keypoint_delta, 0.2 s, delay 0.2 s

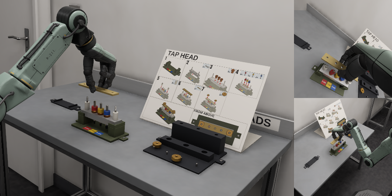R -151 298 1079, 0 100 2, 62 -2 78, 24, tips 20 35 148, 30 78 150, 9 78 149, -13 52 68. Camera 453, 2 29 96, 100 -6 0

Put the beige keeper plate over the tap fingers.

R512526483510499510492500487t502527491i498486496m499487495r500500500
